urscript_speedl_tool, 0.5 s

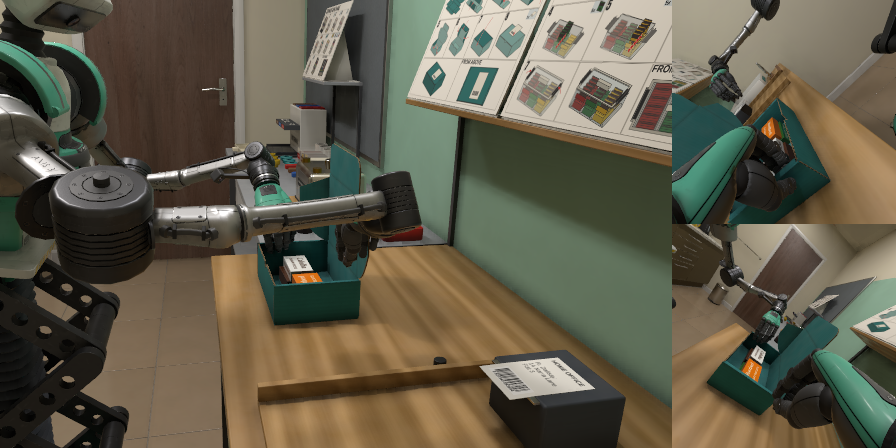R 27 298 850, -8 90 43, -22 -43 87, 0, tips 15 40 124, 21 52 125, 4 50 125, -12 52 122, -28 54 110. L -123 392 1163, 19 96 -20, -20 24 95, 4, tips 15 -36 124, 21 -54 125, 3 -55 125, -13 -55 122, -27 -51 109. Base. Camera 459, 1 28 96, 100 -3 0

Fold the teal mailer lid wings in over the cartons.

speedl(in_tool([-0.074, 0.017, 0.020, -0.07, 0.03, 0.01]), a=5) # right
rq_move(255) # right
set_thumb([0.000, 0.006, -0.003]) # right
set_index([-0.001, -0.006, -0.002]) # right
set_middle([0.001, -0.002, -0.001]) # right
set_ring([0.000, 0.000, 0.000]) # right
set_little([0.000, 0.000, 0.000]) # right
speedl(in_tool([0.000, 0.000, 0.000, 0.00, 0.00, 0.00]), a=5) # left
rq_move(255) # left
set_thumb([0.000, 0.000, 0.000]) # left
set_index([0.000, 0.000, 0.000]) # left
set_middle([0.000, 0.000, 0.000]) # left
set_ring([0.000, 0.000, 0.000]) # left
set_little([0.000, 0.000, 0.000]) # left
set_base([0.000, 0.000, 0.000])
